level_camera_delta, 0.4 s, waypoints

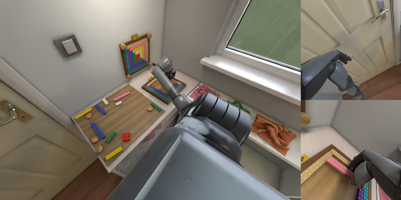R 142 585 690, -1 100 -1, 63 1 78, 17, tips 16 29 123, 25 63 124, 6 63 124, -13 42 57. L -644 403 -155, 0 100 0, 77 0 -64, 96, tips 17 13 122, 29 -106 123, 6 -107 125, -18 -107 121. Base. Head -50 51. Camera 639, 0 78 63, 100 0 0

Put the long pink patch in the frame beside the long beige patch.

R500505500500501500485t502510497i500495498m500496498r500499500 L500500499 B500500500 E501500
